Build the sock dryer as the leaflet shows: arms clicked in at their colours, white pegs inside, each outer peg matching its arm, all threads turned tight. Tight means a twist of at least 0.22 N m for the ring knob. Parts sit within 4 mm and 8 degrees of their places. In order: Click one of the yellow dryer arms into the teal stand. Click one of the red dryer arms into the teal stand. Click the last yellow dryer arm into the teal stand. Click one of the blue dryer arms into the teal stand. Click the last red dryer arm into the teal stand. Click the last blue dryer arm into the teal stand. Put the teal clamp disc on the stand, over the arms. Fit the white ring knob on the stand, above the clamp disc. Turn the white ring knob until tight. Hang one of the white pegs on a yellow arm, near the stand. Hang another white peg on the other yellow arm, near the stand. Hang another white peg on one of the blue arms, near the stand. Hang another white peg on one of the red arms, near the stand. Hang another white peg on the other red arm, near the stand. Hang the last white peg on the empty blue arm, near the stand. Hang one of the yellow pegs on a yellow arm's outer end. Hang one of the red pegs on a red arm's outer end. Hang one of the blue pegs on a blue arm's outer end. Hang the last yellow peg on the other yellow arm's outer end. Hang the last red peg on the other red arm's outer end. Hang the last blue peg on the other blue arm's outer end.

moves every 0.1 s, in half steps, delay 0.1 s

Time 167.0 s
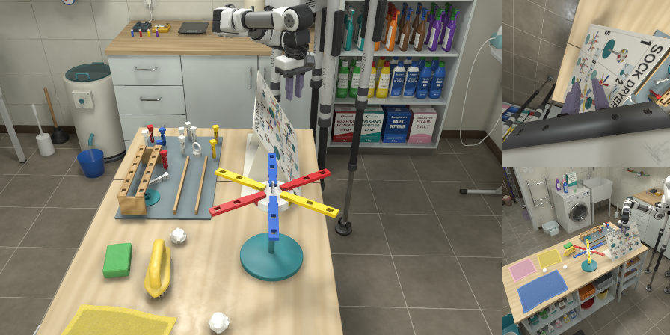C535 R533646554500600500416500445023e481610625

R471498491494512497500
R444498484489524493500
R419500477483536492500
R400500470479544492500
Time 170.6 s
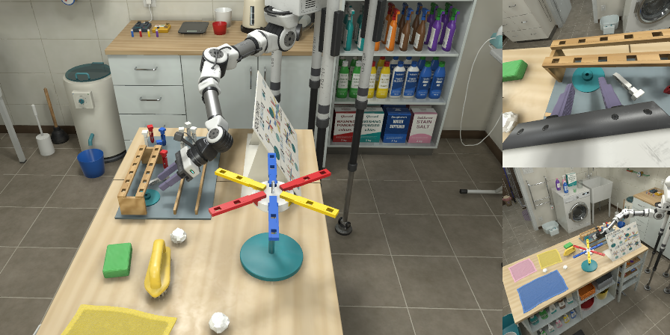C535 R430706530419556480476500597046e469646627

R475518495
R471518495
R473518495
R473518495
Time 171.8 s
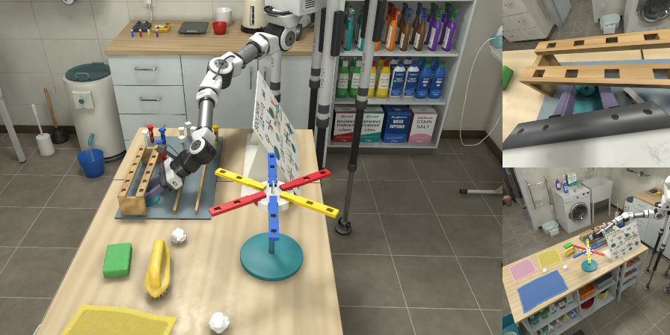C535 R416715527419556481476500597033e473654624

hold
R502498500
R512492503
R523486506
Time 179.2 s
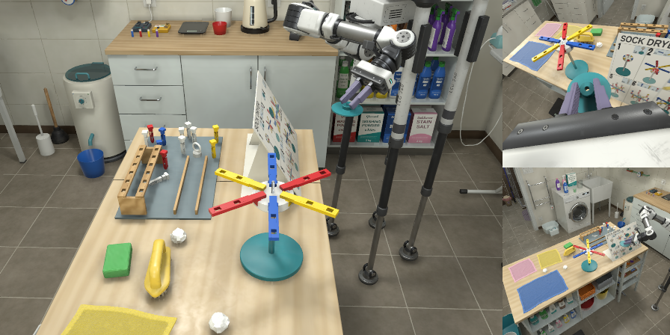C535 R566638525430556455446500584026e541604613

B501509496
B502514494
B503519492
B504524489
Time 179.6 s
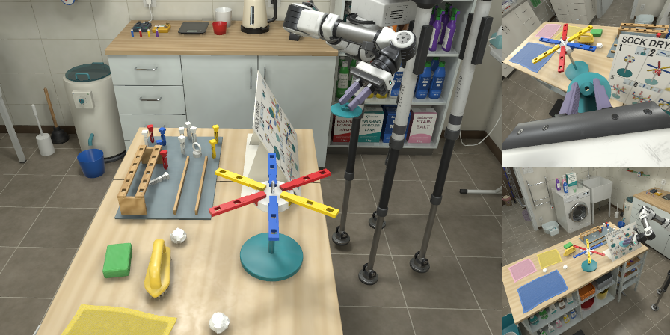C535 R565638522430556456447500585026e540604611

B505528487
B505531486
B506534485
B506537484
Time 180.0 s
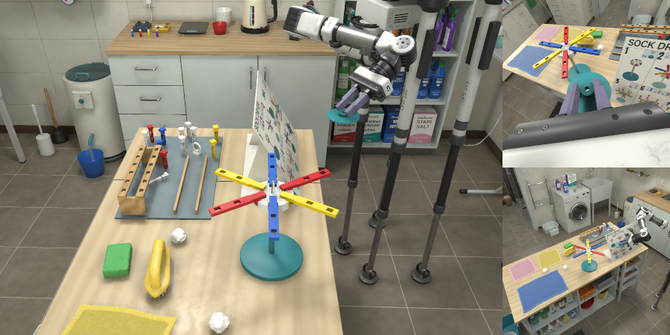C535 R561638513428556459450500587026e540604604

B507540483
B507541482
B508542481
B508543481
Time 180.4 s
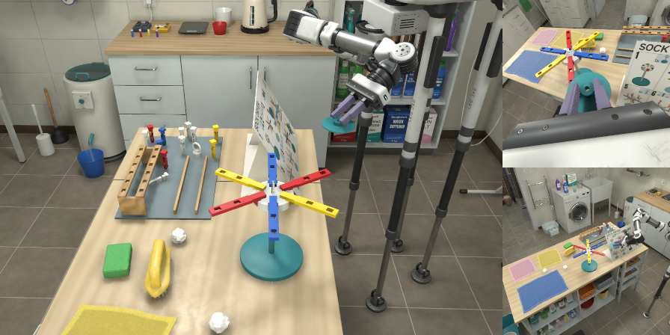C535 R555638502426556462455500589026e540604593

B507543481
B507542481
B507541481
B507540482
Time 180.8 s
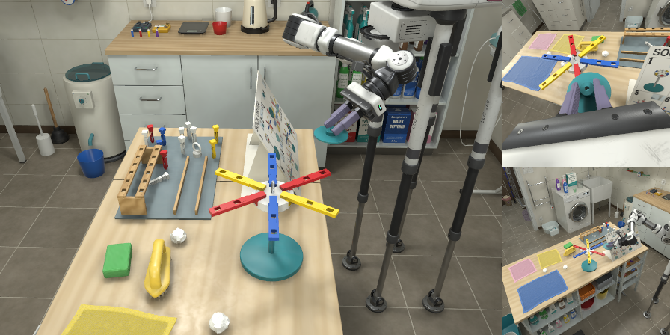C535 R549638489424556467460500592026e538604582

B507538484
B506535485
B505532486
B505528487
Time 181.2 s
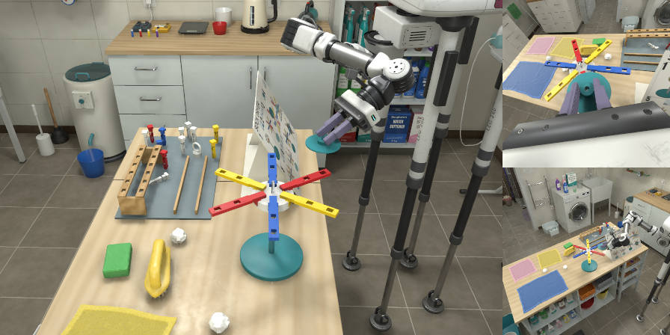C535 R542638479422556471465500594026e536604572

B504524489
B503520491
B503516493
B502511495
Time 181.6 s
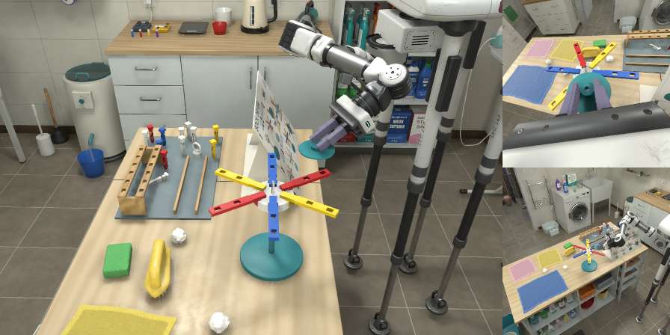C535 R538638473421556473468500595026e535604565

B501506497
B501504498
B506508495
B513518490
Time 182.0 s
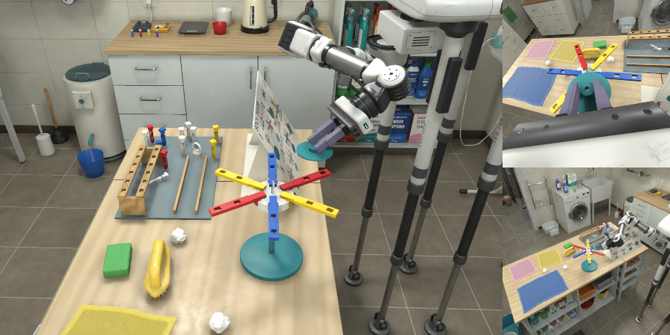C535 R536638472421556474469500595026e534604563

B519527486
B522531483
B521531483
B518527485
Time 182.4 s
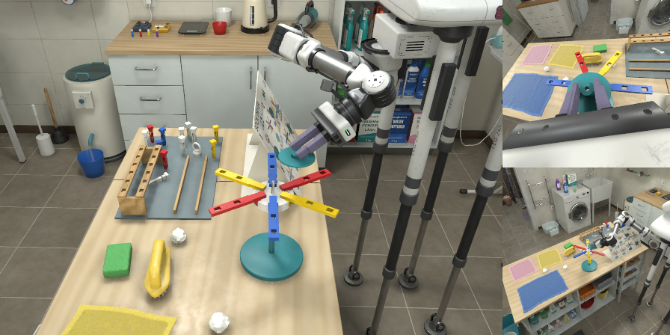C535 R524638465420556477473500596026e527604558

B513519489
B506508495
hold
hold
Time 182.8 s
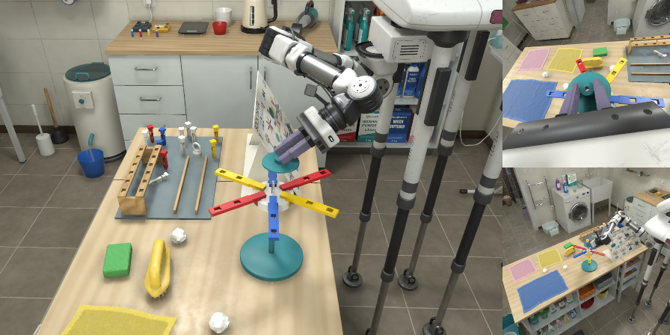C535 R516638461420556480475500597026e520604553

hold
hold
hold
hold
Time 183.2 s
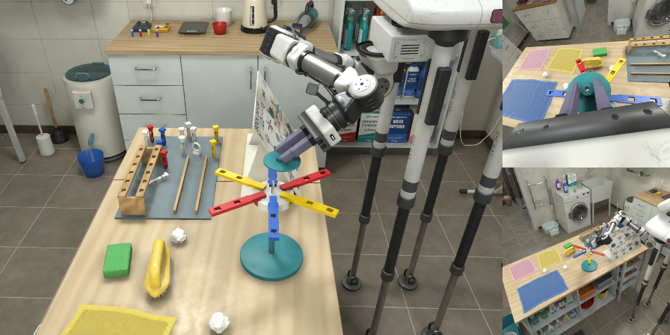C535 R517638462420556479475500597026e521604554

R496508500
R490522501
R482540502
R478550504500502500500
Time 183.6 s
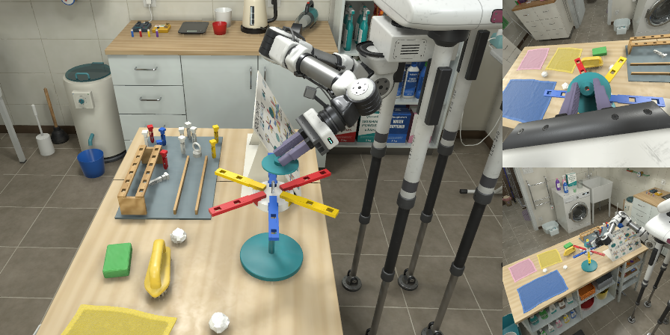C535 R515641462420556479475500597026e520605554

R482544504
R490530501
R496514500
hold
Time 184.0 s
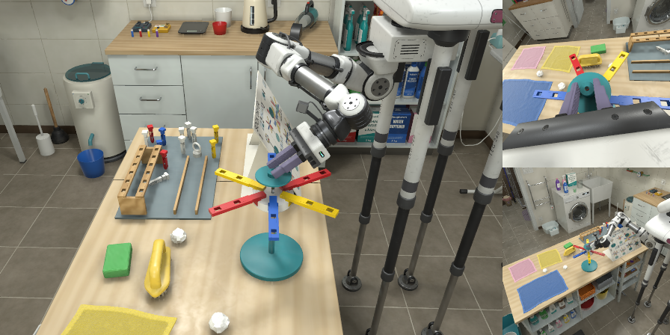C535 R512649463419556480476500597026e518609555

R500500500
hold
R500502500
R500508500
R500516500
R502520500
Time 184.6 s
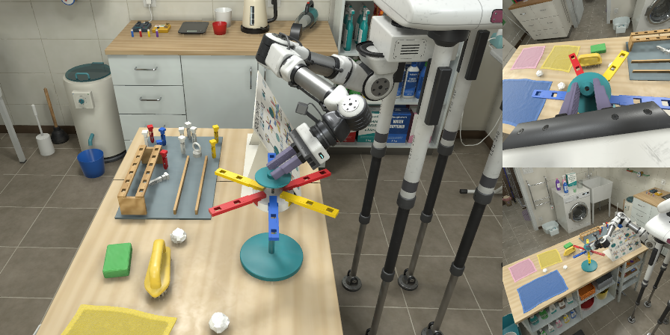C535 R512650463419556480476500597026e518610555

R502520500
R500522500
R500526500
R500526500
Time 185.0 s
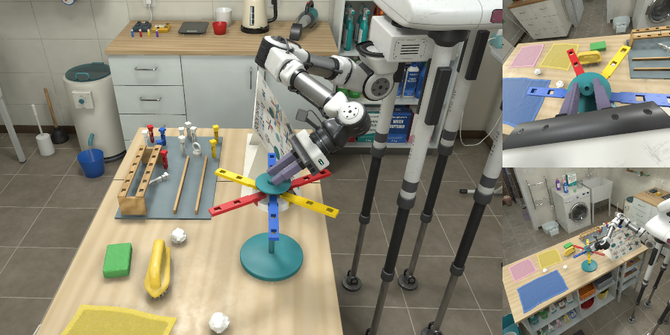C535 R512655463419556480476500597026e517612554

R500524500
R500514500
hold
hold
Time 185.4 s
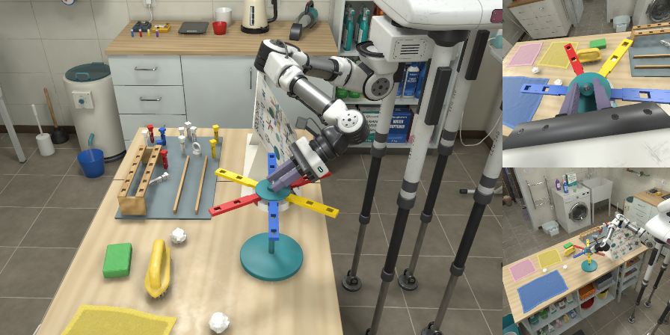C535 R512659463419555480476500597026e517614553

R500504502500500498514
hold
hold
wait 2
R500500500
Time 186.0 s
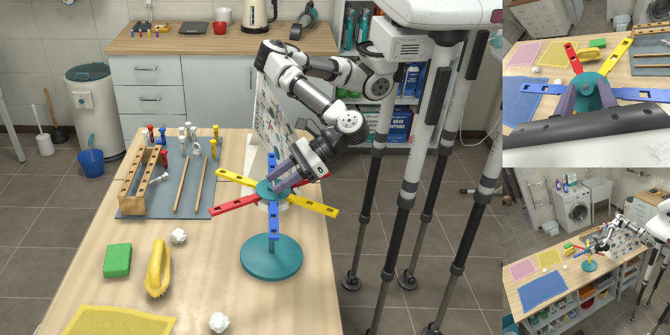C535 R512660463419556480476500597040e516614554

R500496500
R500488500
R500472500
R500454500
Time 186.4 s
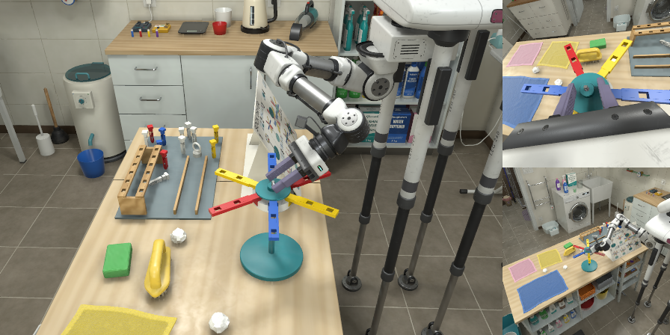C535 R512658463420556480476500597040e516614554

R500442500
R500440500
R500448500
R500464500
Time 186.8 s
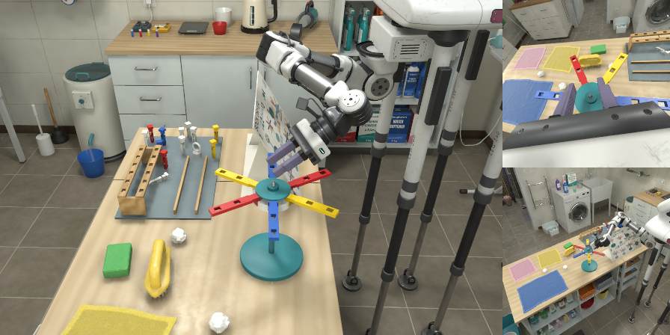C535 R512646463420556480476500597040e518609555

R498480500
hold
hold
hold
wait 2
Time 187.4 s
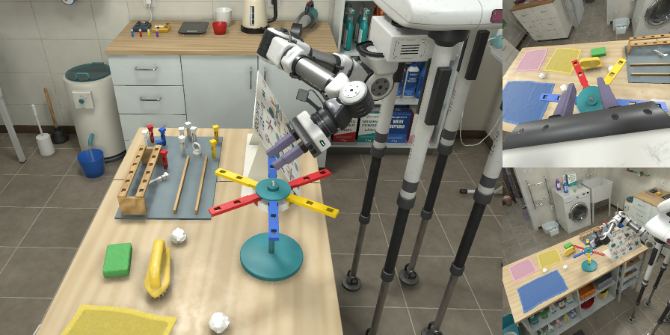C535 R512642463420556480476500597040e519607556

R500502500
hold
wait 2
B499498500
B497491500
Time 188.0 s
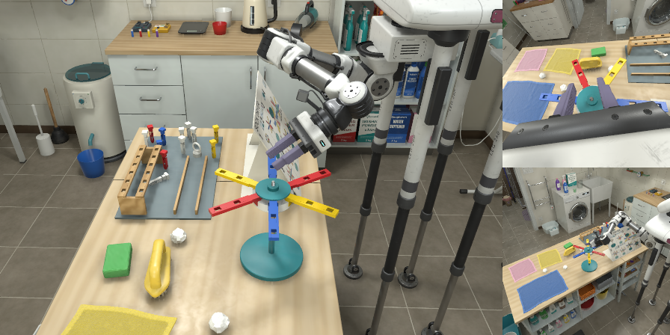C535 R512642463420556480476500597040e519607556

B494482500
B491474500
B489468499
B488465499
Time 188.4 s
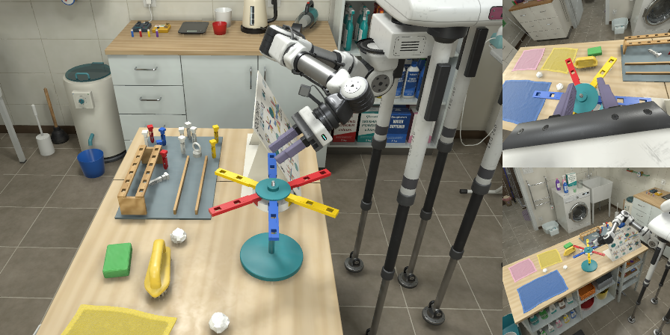C535 R514642472420556480476500597040e521607563

B488464500
B488467500
B490471500
B493478500
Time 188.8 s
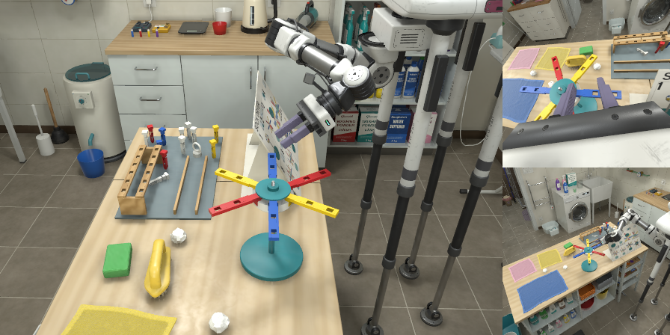C535 R519642487420556480476500597040e525607578

B496487500
B498495500
B500497500
B501492500
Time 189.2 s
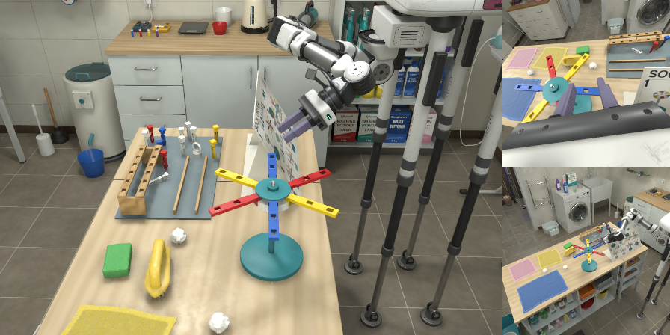C535 R520642492420556480476500597040e527607585

B501485500
B501478500
B502473500
B502469500
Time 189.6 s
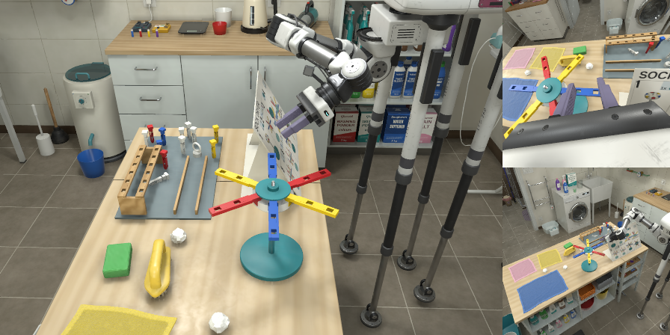C535 R519642499420556480476500597040e526607591

B502465500
B502462500
B502460500
B502459500
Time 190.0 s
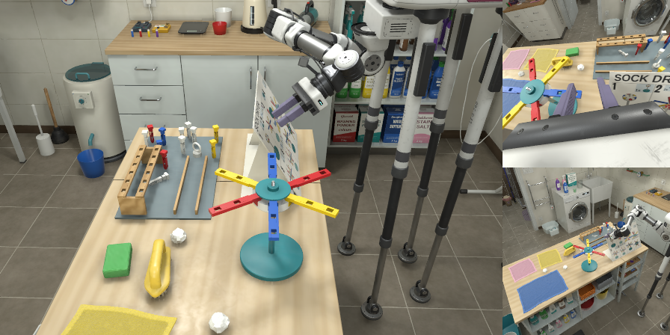C535 R517642515420556480476500597040e525607605

B503458500
B503458500
B502460500
B502462500
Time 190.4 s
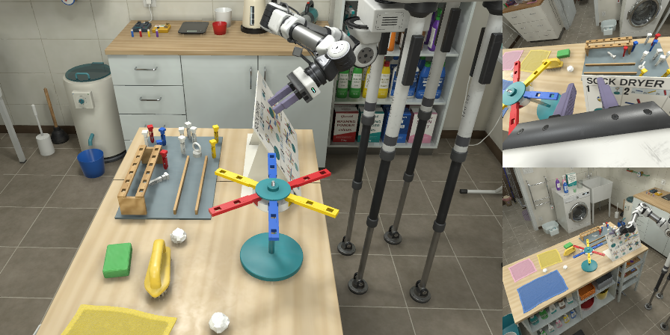C535 R515642533420556480476500597040e523607624

B502465500
B502469500
B502473500
B501478500
